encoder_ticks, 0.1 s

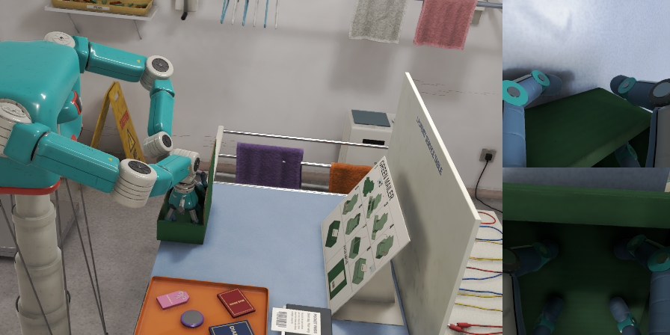R joints 69 23 -81 79 74 -77 -61, 449 -59 15, 0 0 -100, -67 74 0, 66, tips 0 -40 123, 40 0 123, 0 40 123, -40 0 123. L joints 73 29 -97 100 -148 70 148, 492 81 34, 60 -1 -80, 60 67 44, 58, tips 0 36 123, 36 0 123, 0 -36 123, -37 0 123. Torso joints 558. Base. Camera 481 -1591 1087, 9 87 -49, 99 -5 9
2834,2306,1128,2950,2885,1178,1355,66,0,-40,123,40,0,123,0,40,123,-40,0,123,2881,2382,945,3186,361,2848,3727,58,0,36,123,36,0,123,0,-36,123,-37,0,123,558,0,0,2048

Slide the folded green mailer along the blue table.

2826,2299,1118,2938,2873,1186,1357,52,0,-39,123,37,0,124,0,34,123,-41,0,124,2889,2392,951,3214,364,2866,3732,58,0,36,123,36,0,123,0,-36,123,-36,0,123,558,0,0,2048
